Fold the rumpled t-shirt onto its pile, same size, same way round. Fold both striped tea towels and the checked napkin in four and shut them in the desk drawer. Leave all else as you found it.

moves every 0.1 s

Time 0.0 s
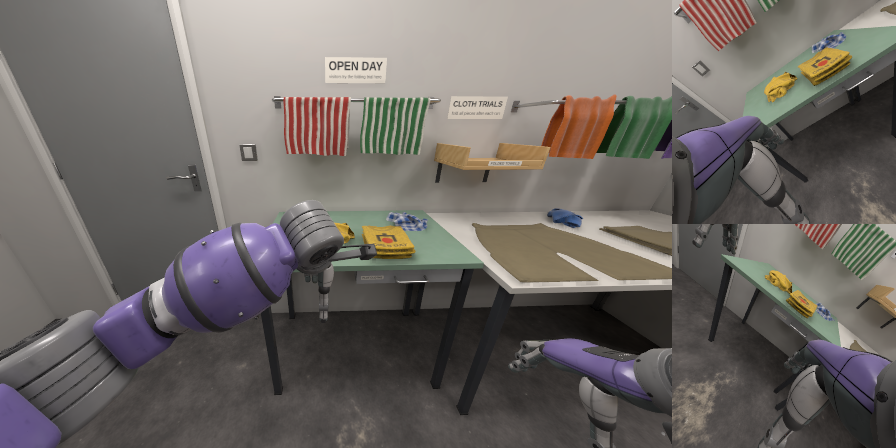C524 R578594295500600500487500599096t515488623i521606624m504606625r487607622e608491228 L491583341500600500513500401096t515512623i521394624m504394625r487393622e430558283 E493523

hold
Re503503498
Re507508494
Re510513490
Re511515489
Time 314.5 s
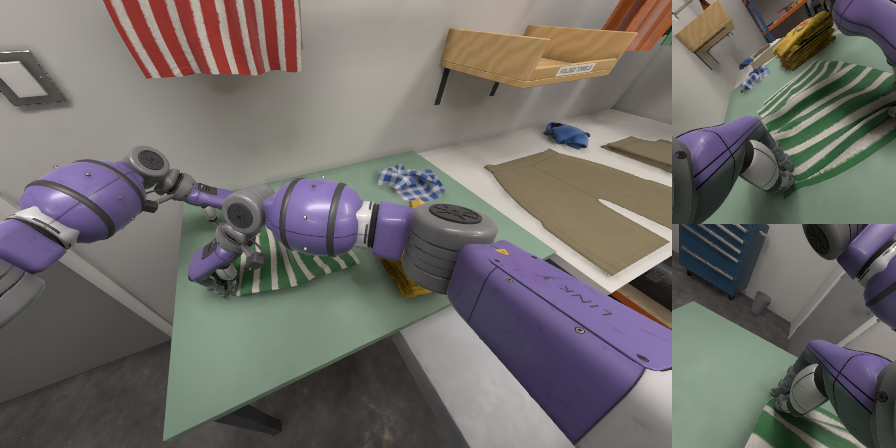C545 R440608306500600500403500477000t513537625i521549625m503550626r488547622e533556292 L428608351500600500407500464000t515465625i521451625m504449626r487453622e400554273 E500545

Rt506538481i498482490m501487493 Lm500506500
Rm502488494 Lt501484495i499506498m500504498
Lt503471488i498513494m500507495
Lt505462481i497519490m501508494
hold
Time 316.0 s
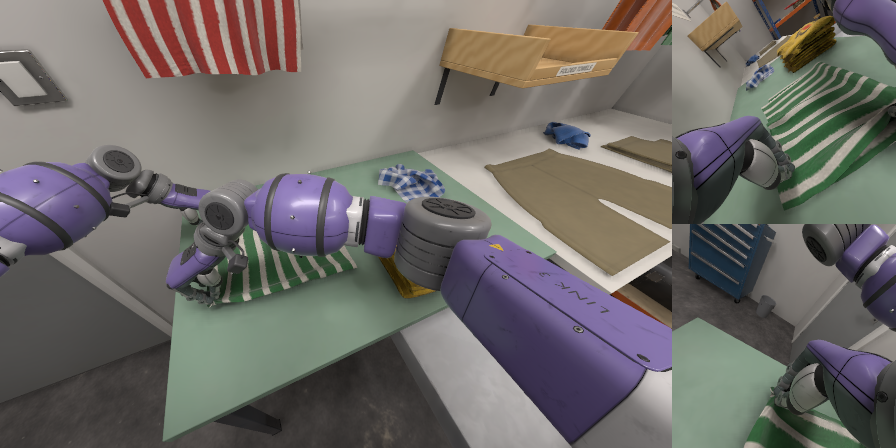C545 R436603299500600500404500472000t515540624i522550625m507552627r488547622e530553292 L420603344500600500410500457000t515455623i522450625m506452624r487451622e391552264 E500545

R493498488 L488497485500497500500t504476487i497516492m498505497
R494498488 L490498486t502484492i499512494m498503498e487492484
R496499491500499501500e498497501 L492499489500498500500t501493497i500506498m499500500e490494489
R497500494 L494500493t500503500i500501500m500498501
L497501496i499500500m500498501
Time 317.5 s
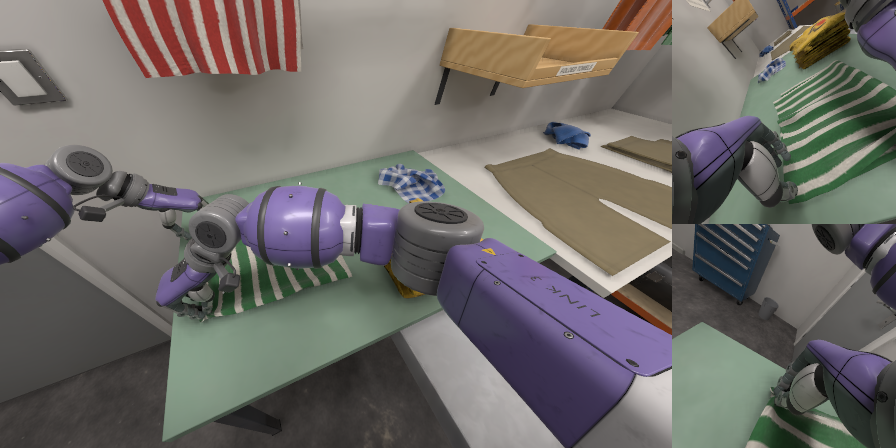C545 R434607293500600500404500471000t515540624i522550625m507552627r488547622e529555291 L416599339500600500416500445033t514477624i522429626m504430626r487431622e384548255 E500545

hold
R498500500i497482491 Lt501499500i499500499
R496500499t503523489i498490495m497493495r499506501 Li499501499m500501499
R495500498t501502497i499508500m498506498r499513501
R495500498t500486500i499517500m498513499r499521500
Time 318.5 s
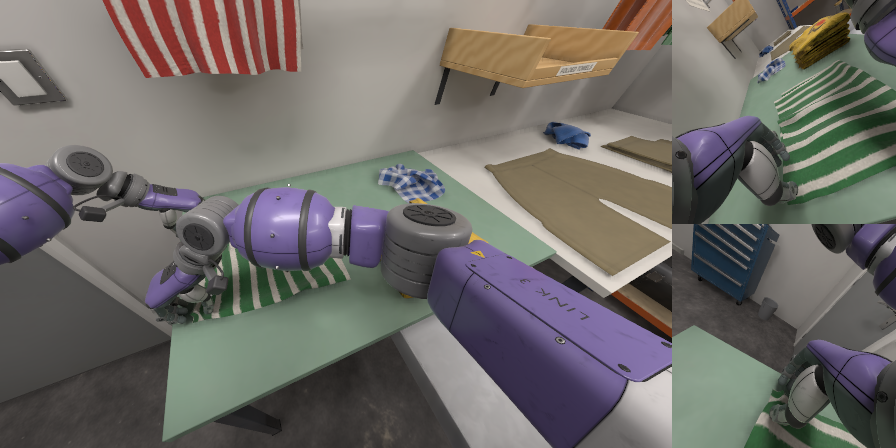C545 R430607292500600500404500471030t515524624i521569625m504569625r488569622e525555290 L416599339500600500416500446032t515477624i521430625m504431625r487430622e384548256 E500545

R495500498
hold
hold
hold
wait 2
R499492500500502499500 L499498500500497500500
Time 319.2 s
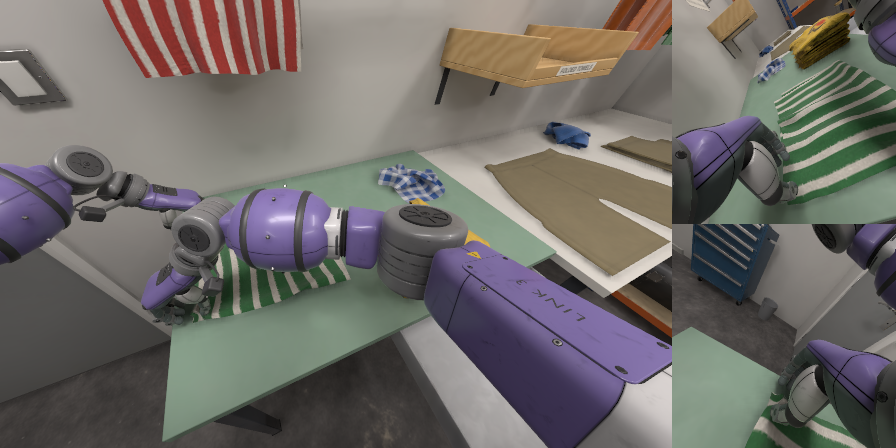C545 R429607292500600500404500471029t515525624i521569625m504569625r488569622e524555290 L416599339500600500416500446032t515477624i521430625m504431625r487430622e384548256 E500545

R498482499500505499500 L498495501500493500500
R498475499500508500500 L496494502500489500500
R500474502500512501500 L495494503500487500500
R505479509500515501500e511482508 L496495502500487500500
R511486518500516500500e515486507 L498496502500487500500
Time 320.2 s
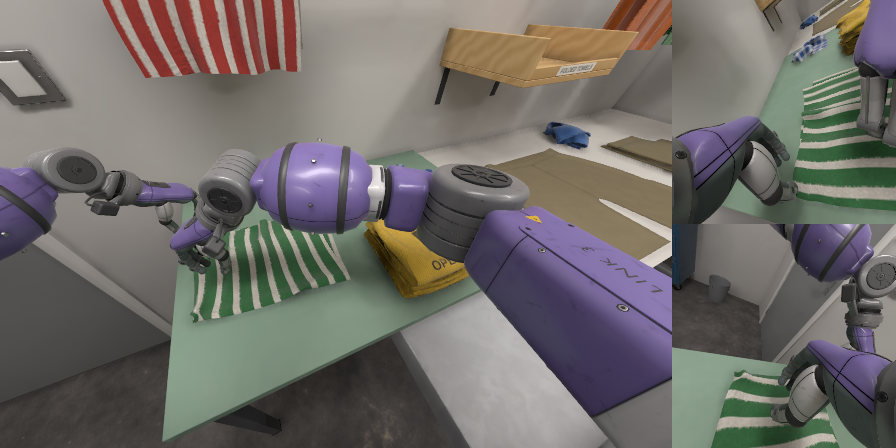C545 R439592308500600500401500513029t515525624i521569625m504569625r488569622e538544295 L413595340500600500441500419032t515477624i521430625m504431625r487430622e381545250 E500545

R523497536500511500500 L499500501500492500500
R524498537500511500500 L499500501500492500500
R524499536500511500500e514495502 L499500501500492500500
R523499536500512500500 L499500501500492500500
R523499537500513500500 L499499501501491500500
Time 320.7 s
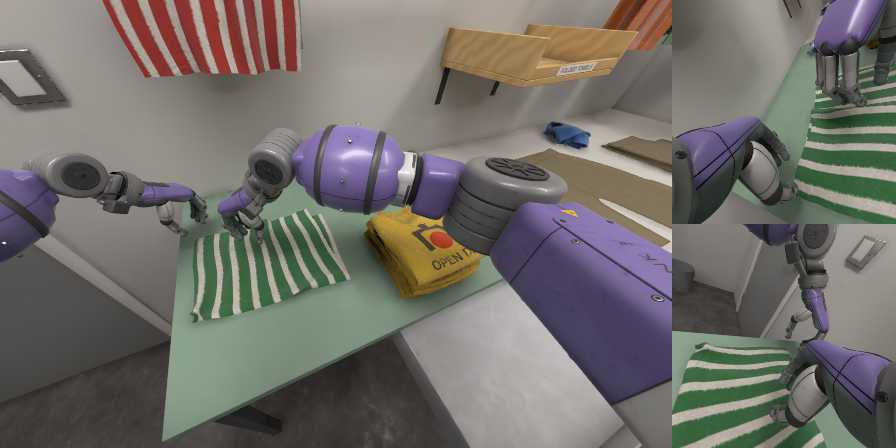C545 R453590329500600500407500536029t515525624i521569625m504569625r488569622e546542296 L413595341500600500456500410032t515477624i521430625m504431625r487430622e380544249 E500545

R521499536500514500500 L499499501501489500500
R521501537500515499500 L499500502500486500500
R520503537501516499500 L499501503500484500500
R520504537501517500500 L499501503500484500500e500497501
R520506537501517500500 L499502502500483500500
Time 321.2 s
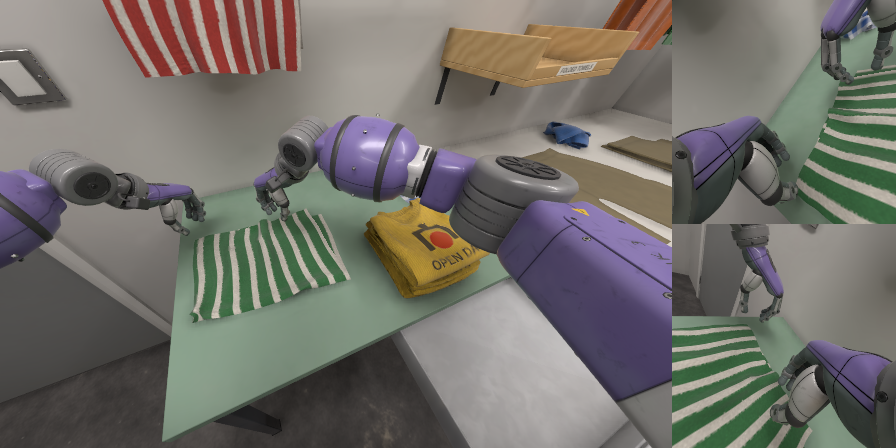C545 R464591349500600500420500560029t515525624i521569625m504569625r488569622e547542296 L412595342500600500480500402032t515477624i521430625m504431625r487430622e380544249 E500545

R519507537500517500500 L499501502500483500500
R517509537500517500500e488498500 L500502502500483500500
R517510537501517500500 L499501503500483500500
R513508529501513500500 L499502503500487500500
R510506521501510500500 L500501502500490500500
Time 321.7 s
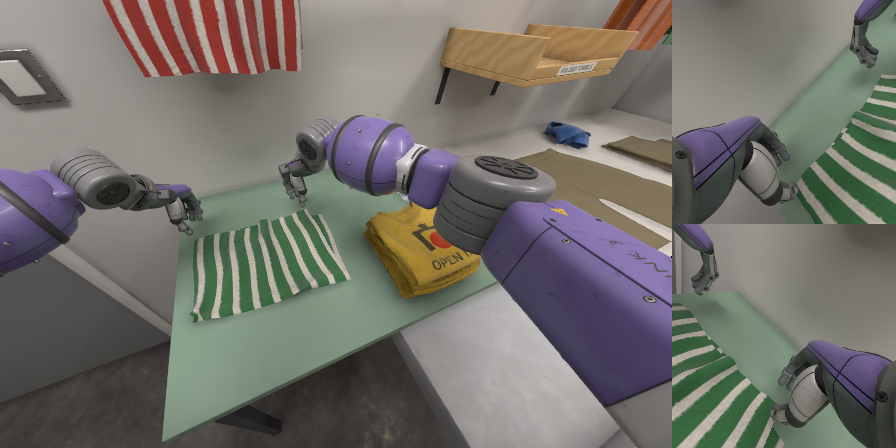C545 R473595366500600499440500580029t515525624i521569625m504569625r488569622e541542296 L411596343500600500508500400032t515477624i521430625m504431625r487430622e381545251 E500545

R505503511
R502501504500502500500 L500500500500498500500
hold
hold
R499503500r500499500
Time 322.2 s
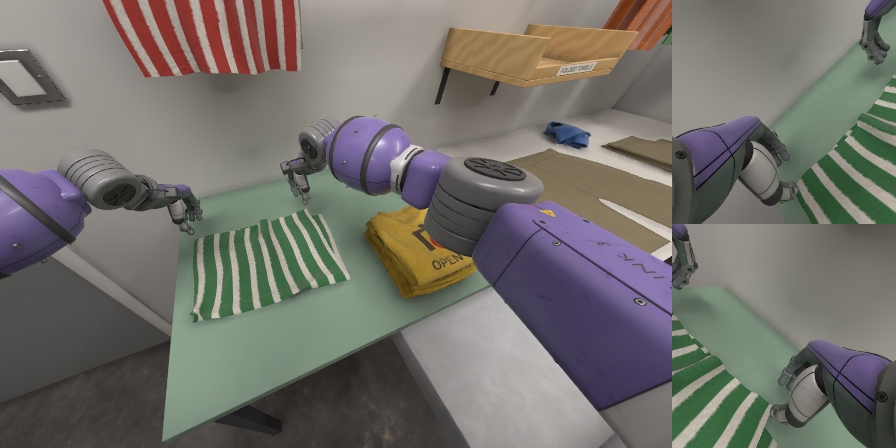C545 R475596370500600499445500584029t515525624i521569625m504569625r488569622e539542296 L411596344500600500515500401032t515477624i521430625m504431625r487430622e381545251 E500545

R498506500500500499500t500505499i500497499m500498499
R498510499499500499500t500501500i500499500m500499500
R498513499499500499500t500504500i500498500m500499500
R498514500499500499500t500498501i500501501
R498514499499500499500
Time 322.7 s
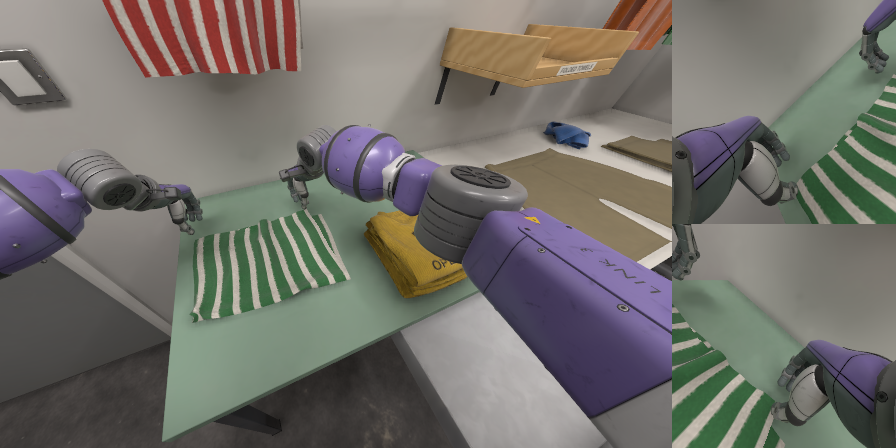C545 R474602370501600498445502584025t515528624i521567625m504568625r488568622e535545295 L411596344500600500514500401032t515477624i521430625m504431625r487430622e381545251 E500545

R499514499t500498500
R499514500
R499511500499500500500
R500508500
hold
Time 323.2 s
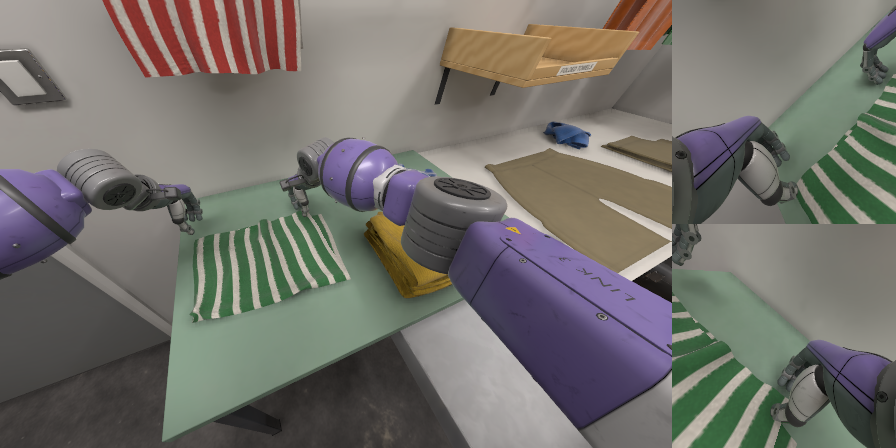C545 R473608370502600497445504584027t515526624i521568626m504568625r488568622e532548294 L411596344500600500514500401032t515477624i521430625m504431625r487430622e381545251 E500545

hold
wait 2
R501501499t500505500i500493499m500495500r500495500
R502501498
R502501498i500494500m500495500r500495500
R502501498t500505500i500496500m500495500r500495500
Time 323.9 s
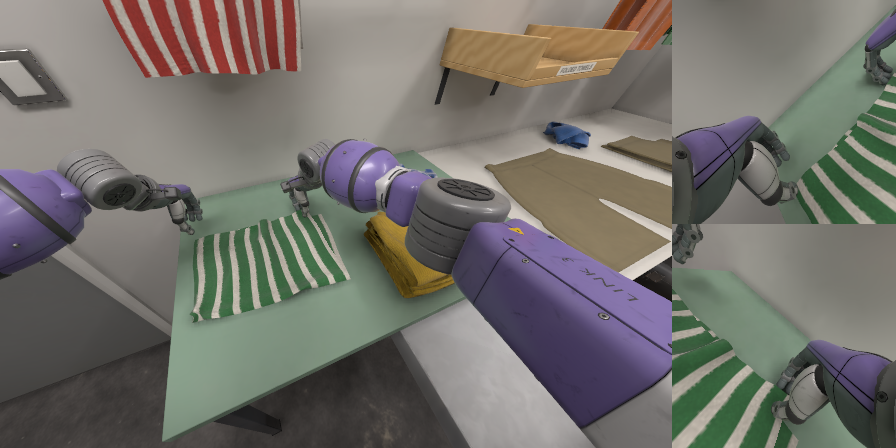C545 R474608369502600497445504584018t515529624i521562625m504563625r488564622e534548294 L411596344500600500514500401032t515477624i521430625m504431625r487430622e381545251 E500545

R502501497i500496500m500495500r500495500
R502501497t500504500i500495500m500495500r500495500
R502501498t500504500i500495500m500495500r500495500
R502501498t500504500i500495500m500495500r500495500
R502501498t500504500i500494500m500495500r500495500
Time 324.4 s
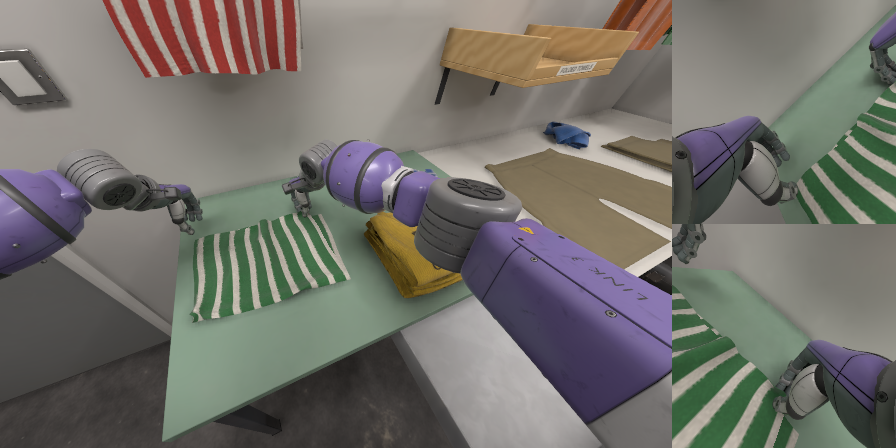C545 R475608368502600497445504584006t516535624i521556626m504556625r488557622e537548295 L411596344500600500514500401032t515477624i521430625m504431625r487430622e381545251 E500545

R501501498t499504500i500495500m500495500r500495500
Rt499504500i500494499m500495500r500495500
Rt499505500i500494498m500494499r500494500
R501501500t500505500m500495499
Rt500505500i499496499m500498500
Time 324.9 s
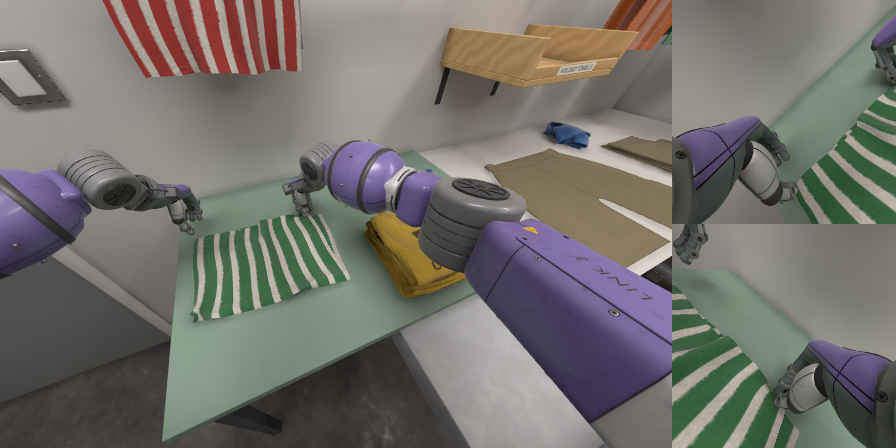C545 R475608367502600497445504584000t515539625i522551626m504550626r487549622e538548295 L411596344500600500514500401032t515477624i521430625m504431625r487430622e381545251 E500545

Rt501515494i498490496m501495497
Rt503528487i498482492m501491495
Rt505537480i497476489m501488493
hold
hold
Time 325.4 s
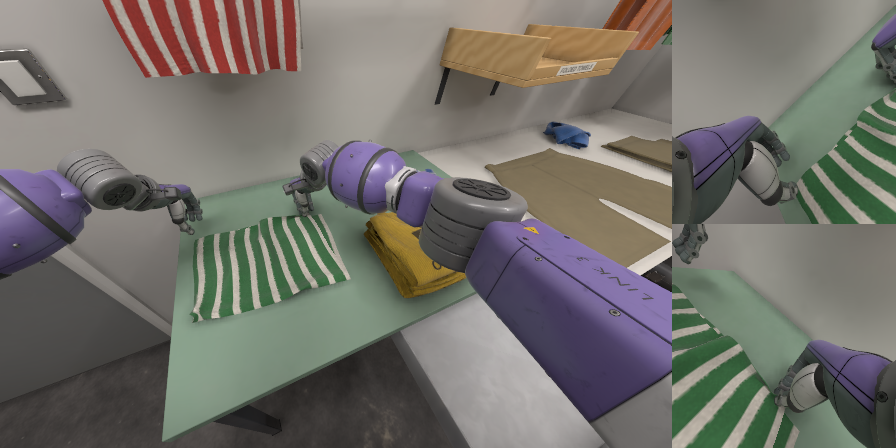C545 R475608367502600497445504584000t516541625i521549625m507550626r487547622e538548295 L411596344500600500514500401032t515477624i521430625m504431625r487430622e381545251 E500545

hold
hold
R501496499501500500500
R502491498501501500500
R505484497502502501500e516490504
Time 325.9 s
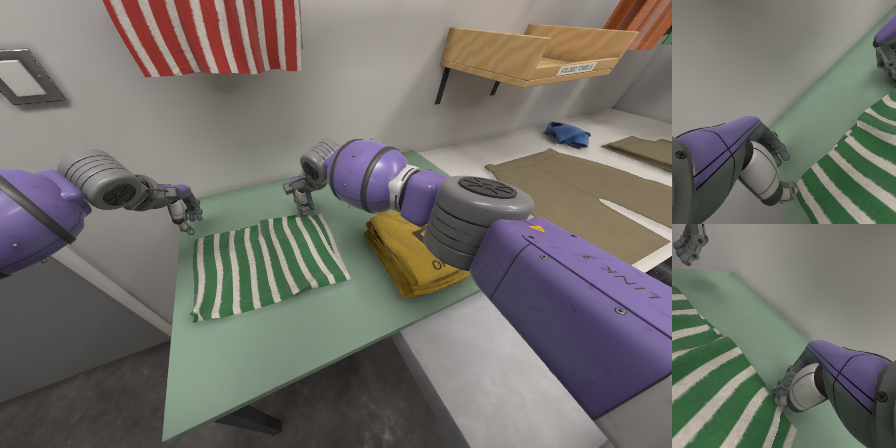C545 R476607367502600497445503584000t516541625i522549625m508550626r487547622e540547295 L411596344500600500514500401032t515477624i521430625m504431625r487430622e381545251 E500545

R506480495502502501500e520487503
R509478494501502501500
R509478493501502501500
R511480492500502501500
R511481491500502500500
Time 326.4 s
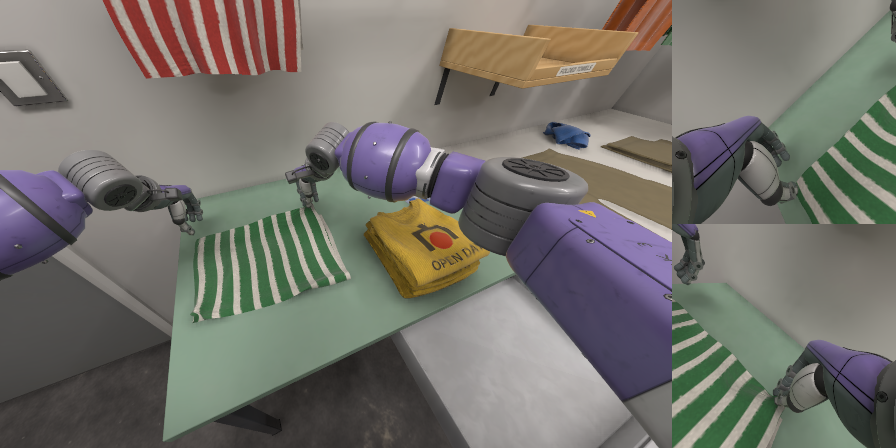C545 R480596364500600500449500586000t515542625i522548625m508550626r487547622e551542296 L411597344500600500514500401032t515477624i521430625m504431625r487430622e381545251 E500545

R512482489500502500500
R512484488500502500500
R514485487
R514487487499501500500
R511489489499501500500
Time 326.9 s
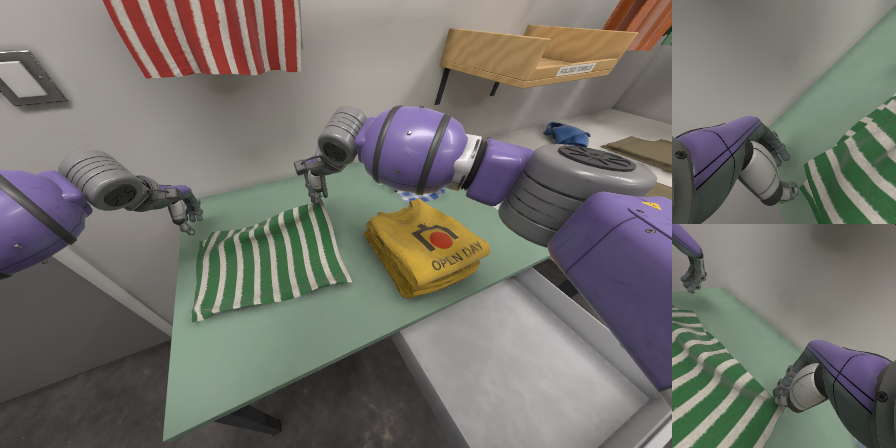C545 R487588357500600500452500588000t515541625i522548625m508550626r487547622e563538295 L411597344500600500514500401032t515477624i521430625m504431625r487430622e381545251 E500545

R508493491499501500500e512493498
R504497495
hold
hold
hold
hold
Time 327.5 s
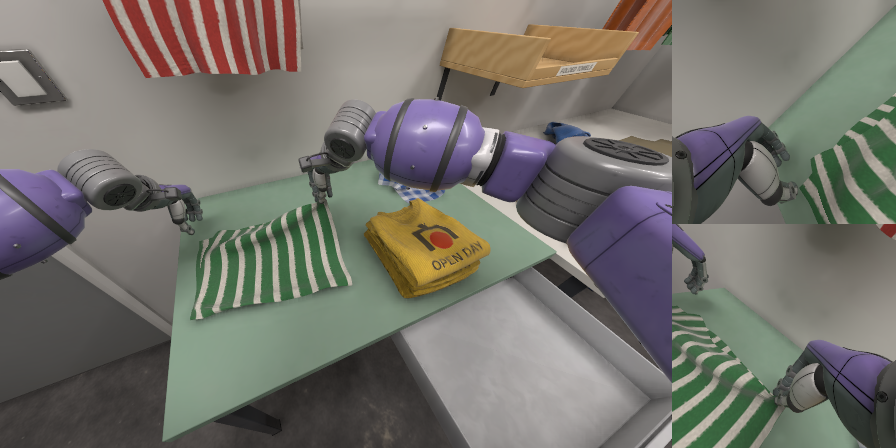C545 R489585355500600500452500588000t515541625i522548625m508550626r487547622e566536295 L411596344500600500514500401032t515477624i521430625m504431625r487430622e381545251 E500545

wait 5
L503500503500501500500i500502500m500502500r500502500
L507501506499502500500t500498500m500501500
L512502509499502500500t501489498i500507498m500503499
L515503511499503500500t500500501i500501500m500499500
L516505512499504500500t501492499i500505499m500503500
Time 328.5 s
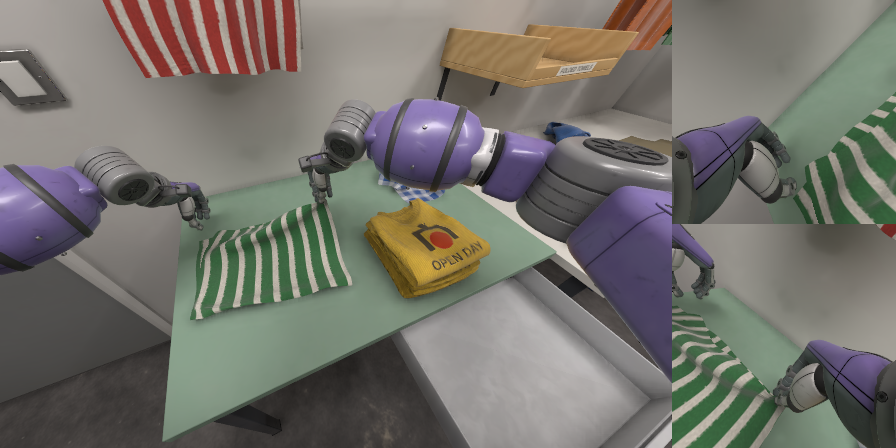C545 R489585355500600500452500588000t515541625i522548625m508550626r487547622e566536295 L416597347500600499511499401022t515471623i521435624m504433624r487432622e384547256 E500545

L516507512499504500500t500503501i500498501m500499501
L514511511499505500500
L511513509499505500500i500497501
L508517506499504500500
L505518503
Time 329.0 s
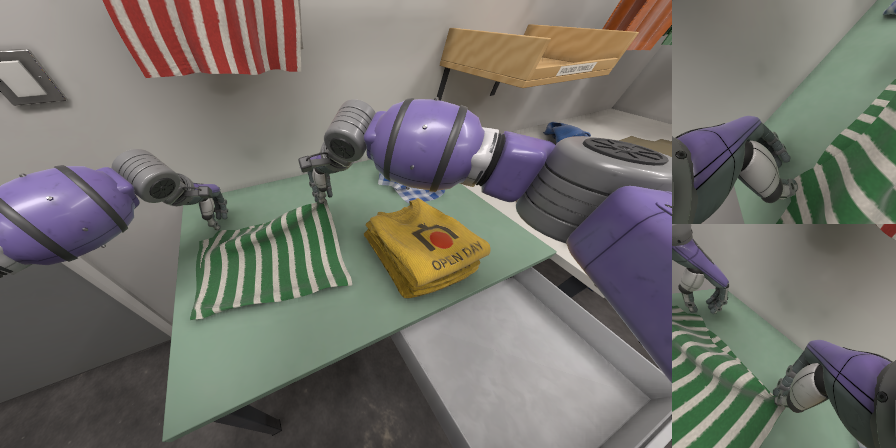C545 R489585355500600500452500588000t515541625i522548625m508550626r487547622e566536295 L422603352500600497503497400026t515473624i521433625m504432625r487432622e389551262 E500545

L502517501500501500500
L500512500
L500506499
hold
L500501500t500501500
